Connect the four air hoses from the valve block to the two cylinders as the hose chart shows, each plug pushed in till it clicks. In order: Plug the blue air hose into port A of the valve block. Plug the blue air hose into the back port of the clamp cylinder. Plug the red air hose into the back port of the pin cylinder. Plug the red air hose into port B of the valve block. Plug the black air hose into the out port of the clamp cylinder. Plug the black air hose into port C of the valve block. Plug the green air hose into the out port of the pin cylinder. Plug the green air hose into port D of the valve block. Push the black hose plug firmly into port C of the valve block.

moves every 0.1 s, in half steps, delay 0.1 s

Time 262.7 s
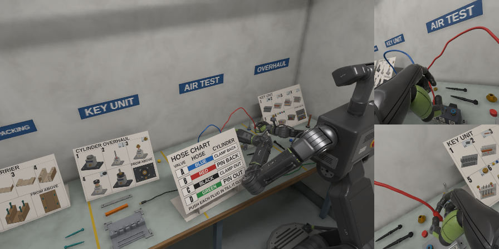C531 R600731607418549529528490596001t518535606i520557607m506545562r490543555l478542551e708718562 L564717568476572565578554468012t517472606i517433608m506457574r490460566l479461560e563705458

R499502498498512501500e479500493 L518466494473544516500e451424481
R499504498498514501500 L518464492475544516500
R498504499500514500500 L521462491476546514500
R497504497500512500500 L519464490474546514500
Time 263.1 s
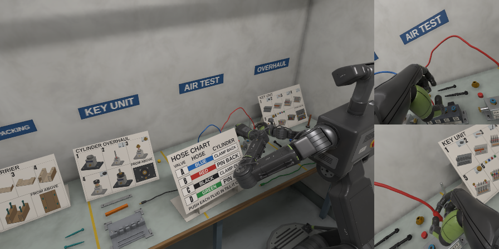C531 R599731607421549536537492593001t518535606i520557607m506545562r490543555l478542551e703719560 L568710566488582556555552435012t517472606i517433608m506457574r490460566l479461560e553690454

R497504497498512501500 L518464488473546516500
R499504498498514501500 L518466488473546516500
R499506498498514499500 L518466486473546516500
R499506498498514499500 L517464484473546516500
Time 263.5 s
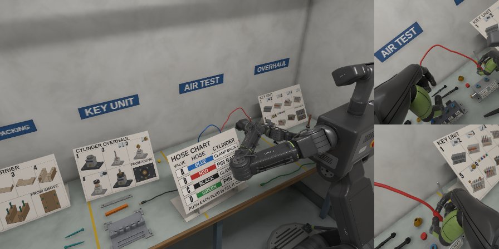C531 R598733607425550544547493588001t518535606i520557607m506545562r490543555l478542551e697720556 L572702563495592539519539410012t517472606i517433608m506457574r490460566l479461560e547673453

R499506498499512502500 L515464481474544514500
R499506496499512502500 L517468482476542514500
R501504498500510500500 L517474484481534511500
R501502498498506499500 L514480487486526507500
